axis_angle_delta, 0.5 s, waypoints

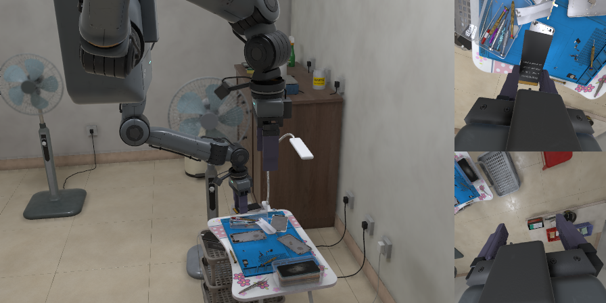R 360 -395 1105, 0 0 -100, 0 -100 0, 94. L 352 274 627, 5 1 -100, 30 -96 1, 40. Base. Camera 244 -1306 1480, 4 93 -37, 100 -5 -2

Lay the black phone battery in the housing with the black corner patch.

right position: 0.0 0.0 0.0
left position: 0.3 -0.6 -9.2; rotation: -0.04 0.37 -0.93 8.1; gripper: 3.6
base: 0.0 0.0 0.0
